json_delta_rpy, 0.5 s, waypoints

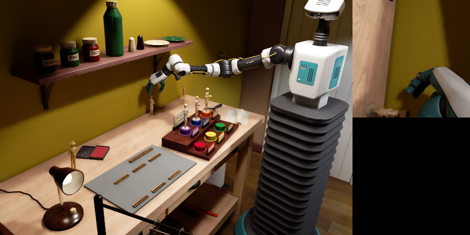R 418 -732 1062, -16 -38 -91, 94 -35 -2, 45, tips 15 17 124, 24 76 125, 7 77 125, -10 40 66, -21 39 60. Base. Camera 1493 609 1684, -62 -66 -42, -74 67 2

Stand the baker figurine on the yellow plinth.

{"arm": {"position": {"x": -4.6, "y": -14.6, "z": -8.5}, "rotation": {"roll": -1.1, "pitch": 0.2, "yaw": -0.7}, "thumb": {"thumb_x": -0.1, "thumb_y": 0.1, "thumb_z": 0.0}, "index": {"index_x": 0.2, "index_y": 0.0, "index_z": 0.0}, "middle": {"middle_x": -0.1, "middle_y": 0.4, "middle_z": -0.3}, "ring": {"ring_x": -0.1, "ring_y": 0.5, "ring_z": -0.6}, "little": {"little_x": 0.2, "little_y": 0.0, "little_z": 0.0}}, "base": {"forward": 0.0, "left": 0.1, "turn_left": 0.0}}
